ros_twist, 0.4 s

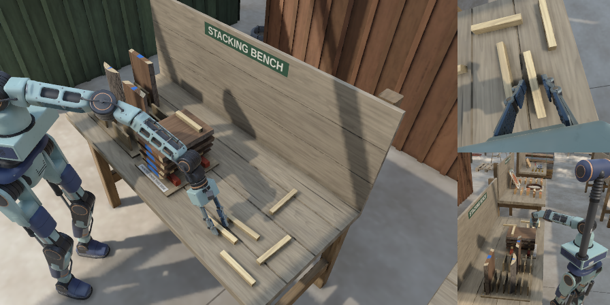R 811 -115 16, 41 -28 -87, -57 -82 -1, 42. Base. Camera 959 -888 1144, -11 72 -69, 99 15 1

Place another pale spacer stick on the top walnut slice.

twist: {linear: {x: 0.000, y: 0.000, z: 0.000}, angular: {x: 0.00, y: 0.00, z: 0.00}}
gripper: {position: 0.000}
cmd_vel: {linear: {x: 0.000, y: 0.000}, angular: {z: 0.000}}
